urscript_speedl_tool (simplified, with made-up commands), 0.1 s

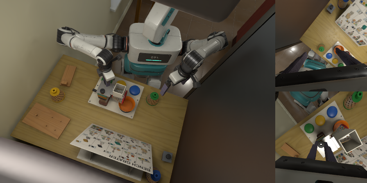R -62 965 482, 0 100 0, 48 0 -88, 27. L 294 812 397, 0 100 0, -85 0 -52, 128. Base. Camera 1171, 12 91 40, 99 -13 0

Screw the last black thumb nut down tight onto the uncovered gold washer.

right: speedl(in_tool([-0.003, -0.003, 0.001, 0.00, 0.00, 1.62]), a=5)
right: rq_move(180)
left: speedl(in_tool([0.000, 0.000, 0.000, 0.00, 0.00, 0.00]), a=5)
left: rq_move(0)
set_base([0.000, 0.000, 0.00])
